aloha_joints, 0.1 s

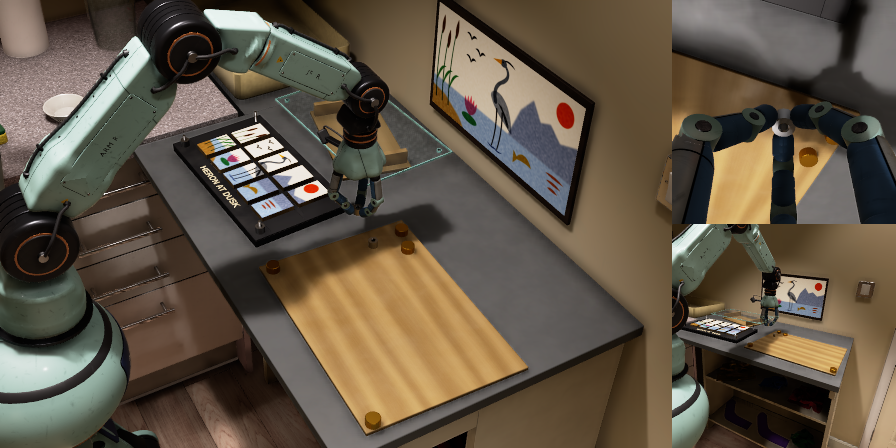R joints -5 32 87 -1 55 11, 542 50 78, -1 0 -100, 100 -10 -1, 13, tips 0 -14 146, 12 7 146, -13 7 146. Torso joints 286. Base. Camera 7 -1197 1171, 28 71 -64, 93 -37 0
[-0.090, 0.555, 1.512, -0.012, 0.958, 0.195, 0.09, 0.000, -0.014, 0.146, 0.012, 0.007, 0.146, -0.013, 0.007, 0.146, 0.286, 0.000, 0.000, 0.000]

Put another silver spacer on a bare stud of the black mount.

[-0.193, 0.571, 1.490, -0.019, 0.962, 0.161, 0.00, 0.000, -0.007, 0.142, 0.002, 0.002, 0.141, -0.004, 0.002, 0.141, 0.286, 0.000, 0.000, 0.000]
